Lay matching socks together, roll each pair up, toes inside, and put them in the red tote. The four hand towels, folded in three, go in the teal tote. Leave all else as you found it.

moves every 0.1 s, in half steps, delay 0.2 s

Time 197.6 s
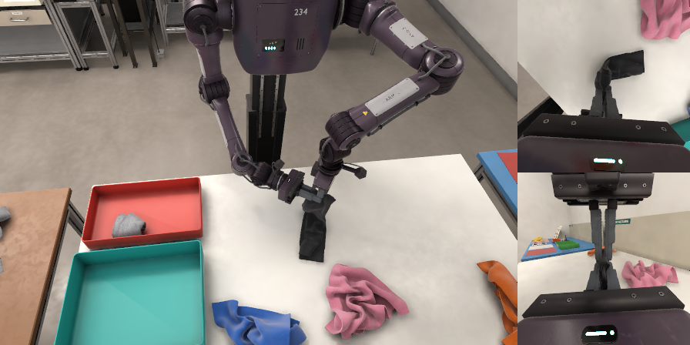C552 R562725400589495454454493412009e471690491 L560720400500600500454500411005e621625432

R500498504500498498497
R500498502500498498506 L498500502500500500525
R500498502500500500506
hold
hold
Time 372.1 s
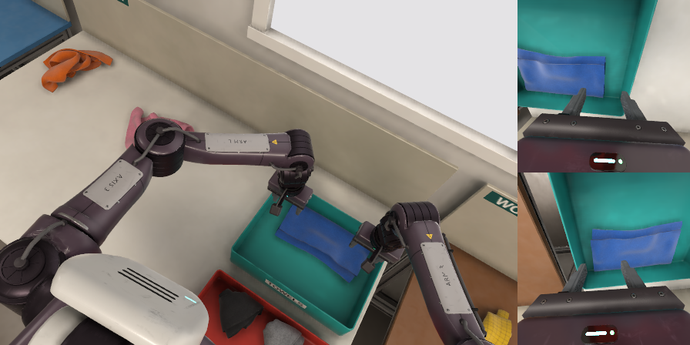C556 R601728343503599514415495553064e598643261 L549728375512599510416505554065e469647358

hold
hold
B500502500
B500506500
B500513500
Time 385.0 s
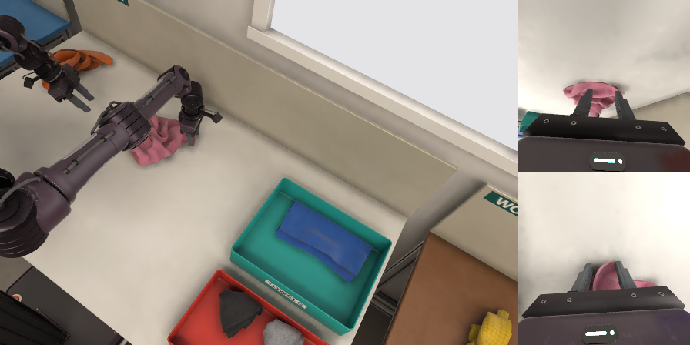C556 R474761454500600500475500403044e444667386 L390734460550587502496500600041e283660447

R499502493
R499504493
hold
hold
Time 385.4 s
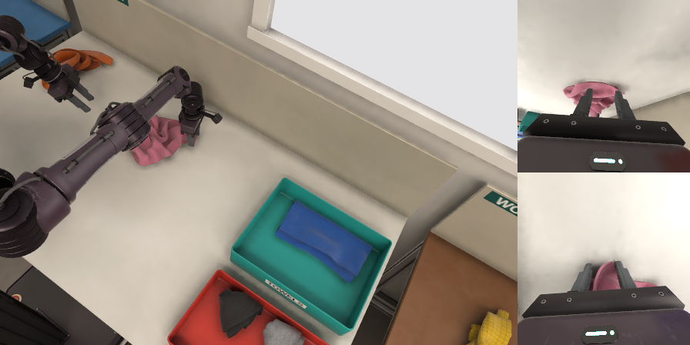C556 R474762454500600500475500403044e444668386 L390734460550587502496500600041e283660447

R499504493
hold
hold
R499504493500500500497
R499502493500500500496
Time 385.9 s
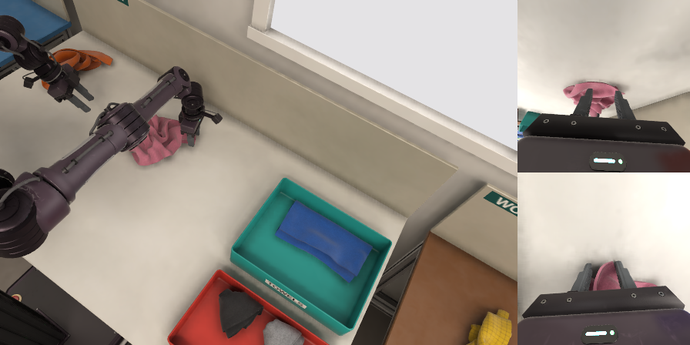C556 R474762454500600500475500403044e443668386 L390734460550587502496500600041e283660448

hold
hold
R499502493501500499497
hold
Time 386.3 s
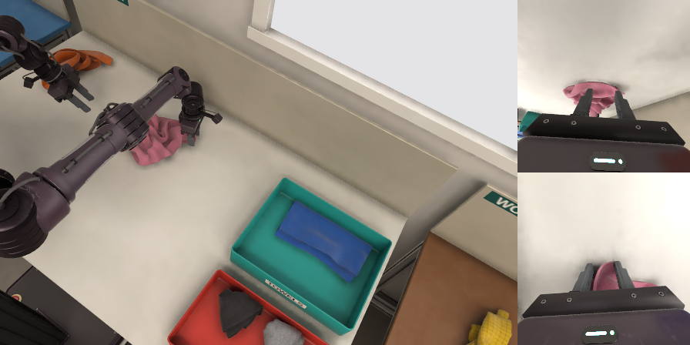C556 R474762454500600500475500403040e443669386 L390734460550587502496500600041e283660448

R499502493500500500497
hold
R497502494501500499497
hold
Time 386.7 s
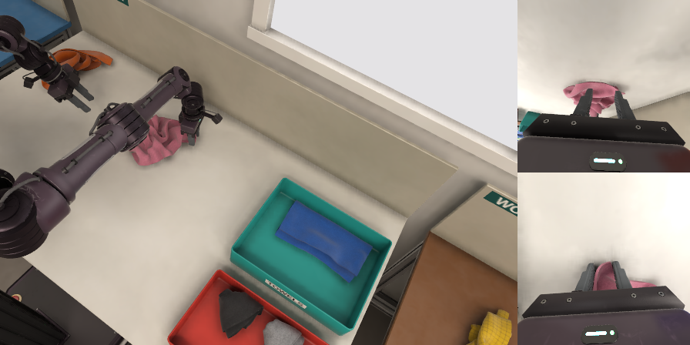C556 R474762454500600500475500403034e443668386 L390734460550587502496500600041e283660448

R499504493500500500497
hold
R497502494500500500497
hold
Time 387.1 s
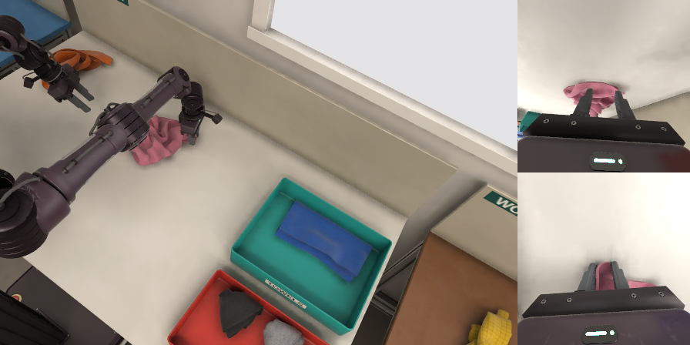C556 R474762454500600500475500403029e443668386 L390734460550587502496500600041e283660448

R497502494503500500497
hold
R499502493500500500497
hold
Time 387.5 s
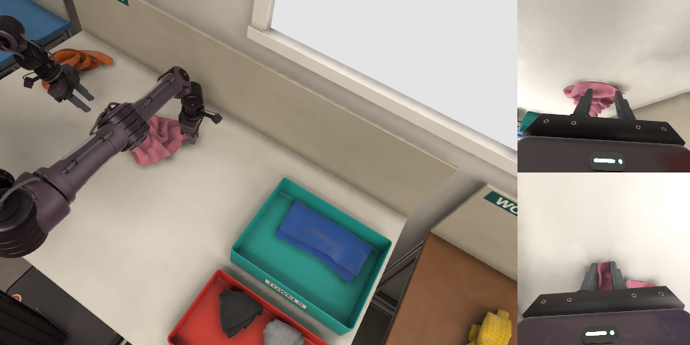C556 R474762454500600500475500403023e444668386 L390734461550587502496500600041e283660448

R497502494500500500497
hold
R499502493500500500497
hold
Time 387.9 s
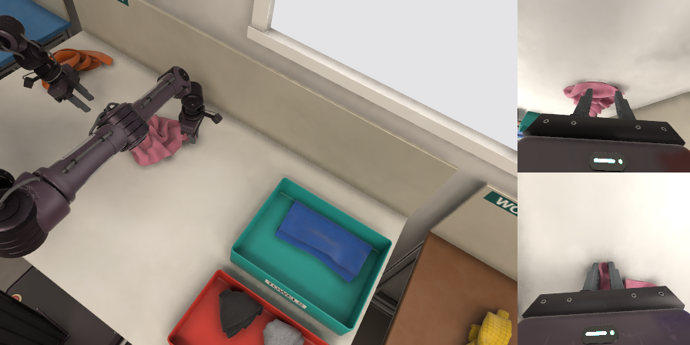C556 R474762454500600500475500403017e443669386 L390734460550587502496500600041e283660448

R499504493501500499497
hold
R499502493501500501497
hold
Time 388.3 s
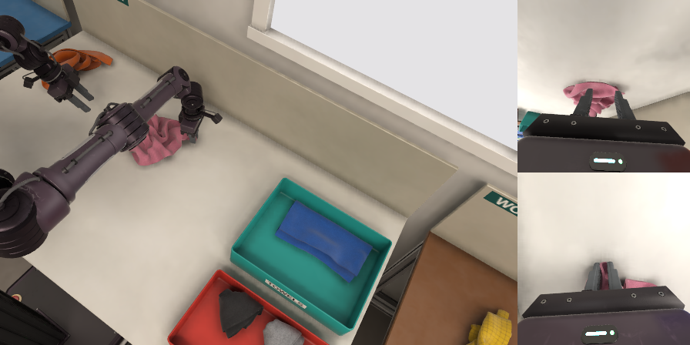C556 R474762454501600500475500403013e443668386 L390734460550587502496500600041e283660448

R497502491500500500500
hold
hold
hold
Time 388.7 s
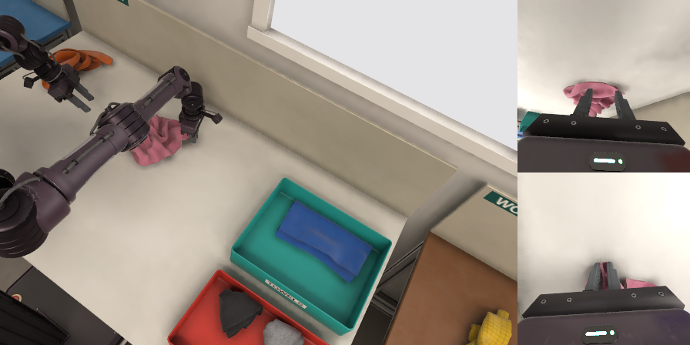C556 R474761454500600500475500403011e444668386 L390734461550587502496500600041e283660448

R497502491500500500495
R497502491500500500495
R497502491500500500495
hold
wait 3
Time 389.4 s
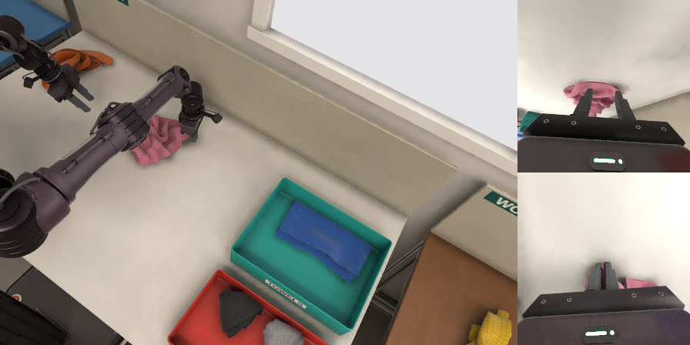C556 R474761454500600500475500403006e444668386 L390734460550587502496500600041e283660448

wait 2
R499492493500502500500
R496484493500504500500
R493472490500506500500
R489458488500506500500
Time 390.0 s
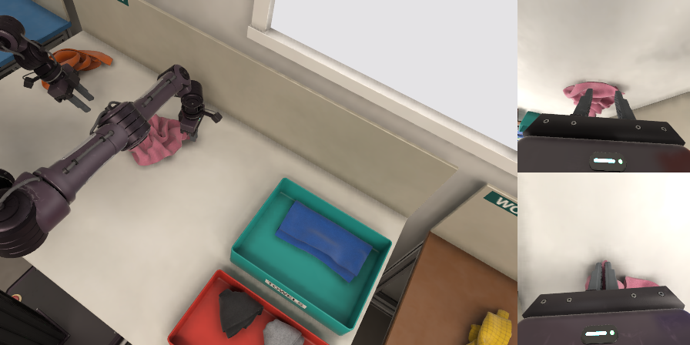C556 R474760454500600500474500403004e444667386 L390734461550587502496500600041e283660448

R483444488500508503500
R476442487501510507500
R468438483504512510500
R460436480505514511500
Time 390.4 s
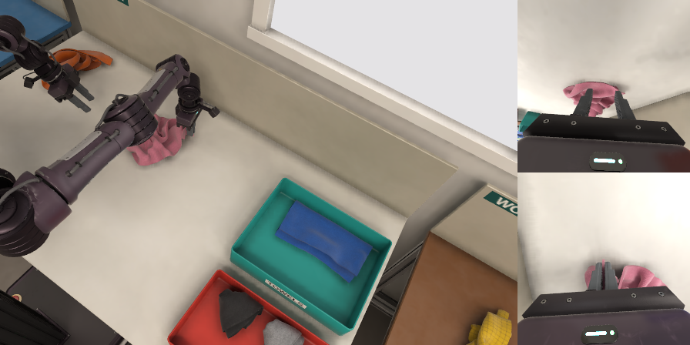C556 R471750454499600501469500405004e449660384 L391734460550587502496500600041e283660447

R453430479505514514500
R448428477505514514500
R450428479505516514500
R451430480507516516500e528466460
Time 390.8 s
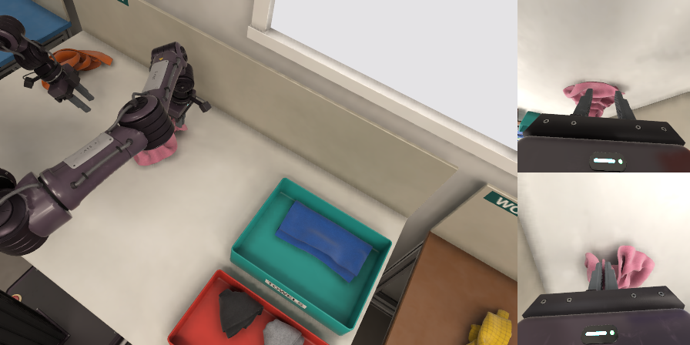C556 R462736450490599505459501409004e460650375 L391734460550587502496500600041e283660447

R455432479507516516500e524464461
R457432477508516514500e525474457
R457432477508516514500e525484457
R461434479508514514500
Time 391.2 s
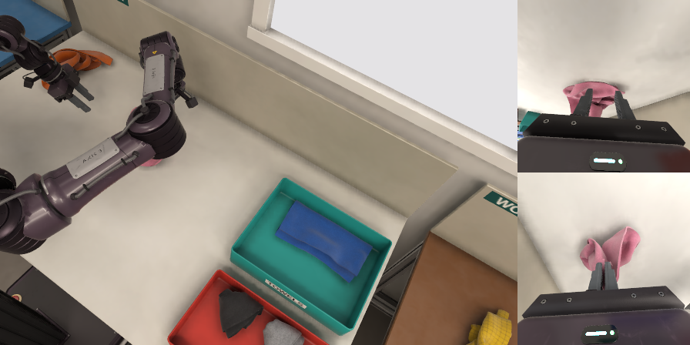C556 R452721446481597512448501414004e468642364 L390734460550587502496500600041e283660447

R469446482505512511500
R478462485505508509500
R486480491503504506500
R496492496
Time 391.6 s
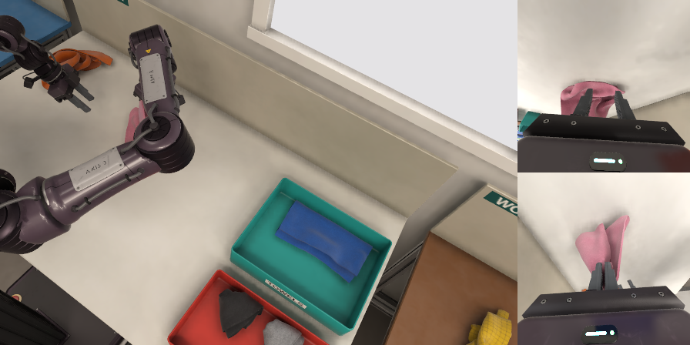C556 R444708442474595520440500420004e473639355 L391734460550587502496500600041e283660448

hold
hold
hold
hold
